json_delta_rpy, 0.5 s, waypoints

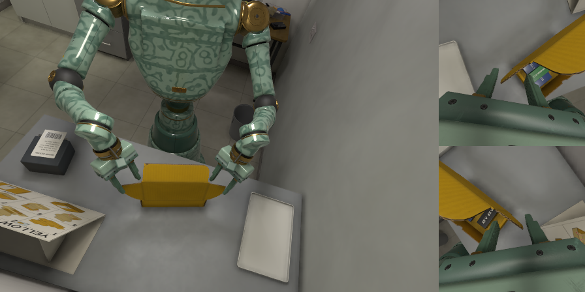R 571 -133 191, 29 33 -90, 77 -63 2, 50. L 565 146 189, 31 -31 -90, -75 -66 -2, 51. Base. Camera 896 -11 901, -55 19 -82, 5 98 19

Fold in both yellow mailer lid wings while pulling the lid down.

{"right": {"position": {"x": -22.1, "y": 9.6, "z": -11.5}, "rotation": {"roll": 0.2, "pitch": -0.3, "yaw": -11.2}, "grip": 0.11}, "left": {"position": {"x": -21.2, "y": -10.6, "z": -9.8}, "rotation": {"roll": -0.5, "pitch": -0.3, "yaw": 11.4}, "grip": 0.15}, "base": {"forward": -0.1, "left": 0.0, "turn_left": 0.0}}
